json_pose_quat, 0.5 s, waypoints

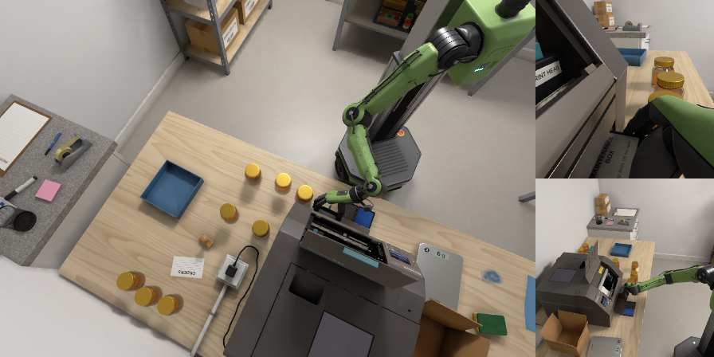R 416 -638 79, 41 -40 -82, -68 -73 2, 78, tips 15 0 124, 20 93 125, 4 93 125, -12 93 122. Base. Camera 603 -905 1172, -35 8 -94, 28 96 -2
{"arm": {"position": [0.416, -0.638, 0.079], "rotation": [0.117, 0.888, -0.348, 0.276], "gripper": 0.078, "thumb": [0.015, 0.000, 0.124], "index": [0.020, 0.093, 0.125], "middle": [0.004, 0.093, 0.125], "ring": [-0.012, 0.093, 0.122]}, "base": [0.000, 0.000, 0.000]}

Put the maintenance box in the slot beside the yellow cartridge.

{"arm": {"position": [0.426, -0.648, 0.081], "rotation": [0.112, 0.892, -0.335, 0.281], "gripper": 0.063, "thumb": [0.018, 0.045, 0.118], "index": [0.020, 0.064, 0.123], "middle": [0.004, 0.080, 0.124], "ring": [-0.011, 0.086, 0.122]}}
